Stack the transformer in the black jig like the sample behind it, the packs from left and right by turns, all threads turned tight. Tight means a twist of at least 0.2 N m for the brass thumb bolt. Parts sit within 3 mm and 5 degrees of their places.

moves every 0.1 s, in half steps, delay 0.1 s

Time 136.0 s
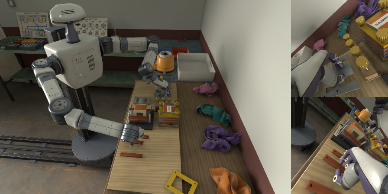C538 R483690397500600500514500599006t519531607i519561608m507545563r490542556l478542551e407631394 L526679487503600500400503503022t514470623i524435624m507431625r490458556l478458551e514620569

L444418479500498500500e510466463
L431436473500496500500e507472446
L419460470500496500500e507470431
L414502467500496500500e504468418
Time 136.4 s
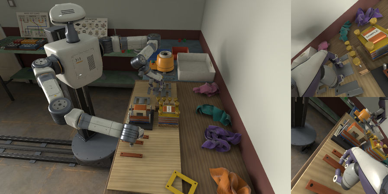C538 R483690397500600500514500599006t519531607i519561608m507545563r490542556l478542551e407630394 L515664482503600500400503501022t514470623i524435624m507430625r490458556l478458551e515614561

L419530470e499460416
L434552476500496500500e494466418
L449558481e491476428
L464550477e492496439
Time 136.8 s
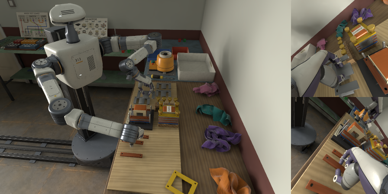C538 R483690397500600500514500599006t519531607i519561608m507545563r490542556l478542551e407631394 L499668476504600500400504498022t514470623i524435624m507431625r490458556l478458551e516607545

L477536470e493510448
L487520466e493512457
L493512466e492508464
Rt500519489r500501500 L498502479
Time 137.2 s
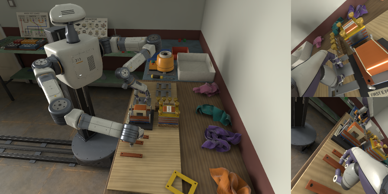C538 R483690397500600500514500599006t519531607i519561608m507545563r490542556l478542551e407630394 L493677469504600500400504498022t514470623i524435624m507430625r490458556l478458551e514608532

hold
L500496500
hold
hold
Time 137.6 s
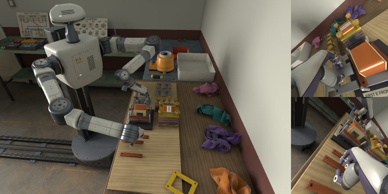C538 R483690397500600500514500599006t518532607i519561608m507545563r490543556l478542551e407631394 L493678467503600500400503498022t514470623i524435624m507430625r490458556l478458551e514608531

L498498495500498500500
L497500488
L498500481501498498500
L497500477
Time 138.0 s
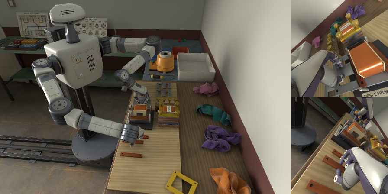C538 R483690397500600500514500599006t517532607i519561608m507545563r490543556l478542551e407631394 L493678466503600500400503497022t514470623i524435624m507430625r490458556l478458551e513609529

L497498477
L496498480
L498498481
L497498479
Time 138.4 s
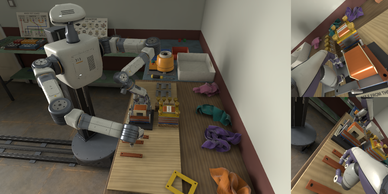C538 R483690397500600500514500599006t517532607i519561608m507545563r490543556l478542551e407631394 L492678462504600500400504497022t514470623i524435624m507430625r490458556l478458551e512609525

L496498474
L497498472
L498498481
hold
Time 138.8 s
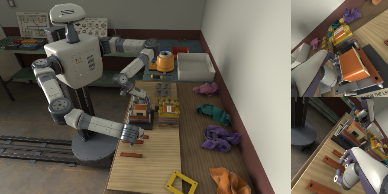C538 R483690397500600500514500599006t517532607i519561608m507545563r490543556l478542551e407631394 L492679456504600500400504496022t513469623i524435624m507430625r490458556l478458551e511610520

hold
L499496497499500502500
L499494497498498504500
hold
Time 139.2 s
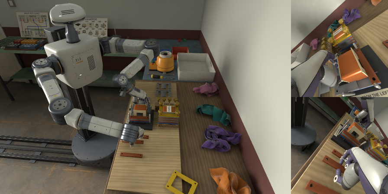C538 R483690397500600500514500599006t517532607i519561608m507545563r490543556l478542551e407631394 L492678456504600500400504496022t513469623i524435624m507430625r490458556l478458551e511610520

L499496497
hold
hold
L498498499
L498502499t505473489i498512496r500499500
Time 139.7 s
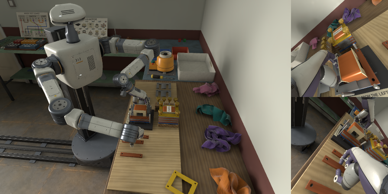C538 R483690397500600500514500599006t517532607i519561608m507545563r490543556l478542551e407631394 L492678455503600499400502495022t513469623i524435624m507430625r490458556l478458551e511610520

Lt504481494i498507498m498511496r500500501l500501501
Lt502499499i499497500m499501499r500501506l501502505
Lt502511501i500490501m499495500l501502508
Lt502514501i501489501m500493500r500502508
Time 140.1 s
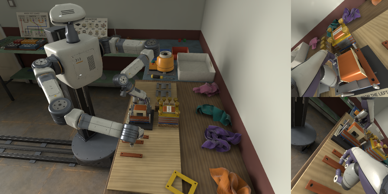C538 R483690397500600500514500599006t517532607i519561608m507545563r490543556l478542551e407631394 L492679455503600499400503495023t513470623i523434624m506430625r490459559l479460553e511611520

Lt502516502i501489501r500501505
L500500500t502512501i500496500m500497500r500501503l500500502
Li500499500
L500498500i500502500r500500501
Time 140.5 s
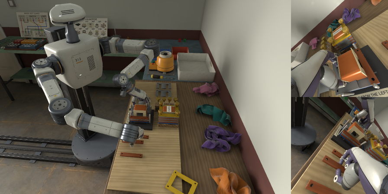C538 R483690397500600500514500599006t517532607i519561608m507545563r490543556l478542551e407631394 L492678455503600499400503496047t515485624i524423625m506424625r490460565l479461559e511611520

L500488504
L500480509502500501500t502501500i500501500e501482507
L504486526501502503500t500498500
L507498543t499496500
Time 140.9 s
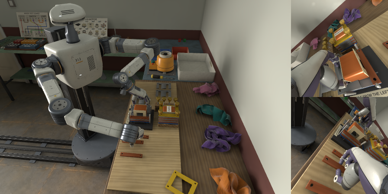C538 R483690397500600500514500599006t517532607i519561608m507545563r490543556l478542551e407631394 L492676457502600499400502496048t516487624i524424625m506424625r490460566l479461559e511609521

L507508556501504503500t499496500
L506512553503504503500t499497500
L504518539
L502522521
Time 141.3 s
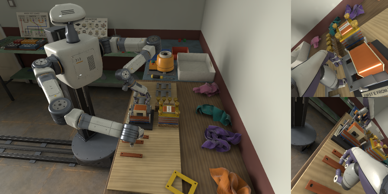C538 R483690397500600500514500599006t517532607i519561608m507545563r490543556l478542551e407631394 L493678468500600500400500498044t515483624i524424625m506424625r490460566l479461560e514609532

L501518503
L500510491
L499504484
L497500483
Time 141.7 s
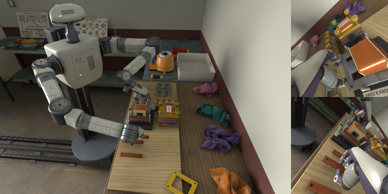C538 R483690397500600500514500599006t517532607i519561608m507545563r490543556l478542551e407631394 L493681467500600501400500498044t515483624i523424625m506424625r490460566l479461560e514611532

L499500488
hold
hold
hold
R500480513 L503492517t501496500i500502500m500501500e503488517
